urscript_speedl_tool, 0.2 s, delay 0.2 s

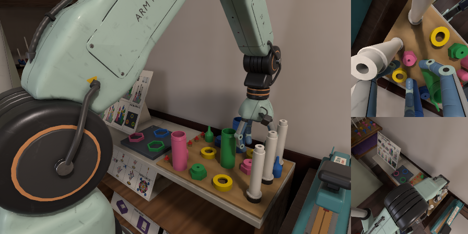R 215 346 561, -3 100 -6, -83 0 55, 47, tips 0 -31 147, 27 16 146, -27 16 146. Base. Camera 448, -2 40 92, 100 5 0

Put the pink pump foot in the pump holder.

speedl(in_tool([-0.006, 0.002, 0.091, 0.00, 0.00, 0.00]), a=5)
rq_move(171)
set_thumb([0.000, 0.000, 0.000])
set_index([0.000, 0.000, 0.000])
set_middle([0.000, 0.000, 0.000])
set_base([0.000, 0.000, 0.00])
